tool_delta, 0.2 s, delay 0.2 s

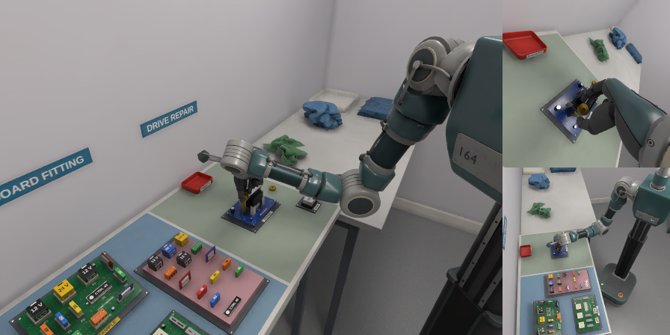R -16 579 770, 1 100 0, 28 -1 96, 32, tips 15 24 124, 24 71 125, 7 71 125, -10 41 66, -21 39 60. Base. Camera 681, 0 53 85, 100 -1 0

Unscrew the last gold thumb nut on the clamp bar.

R501499500500500500490t500505500i500495500m500495500r500500499l500500500 B500500500
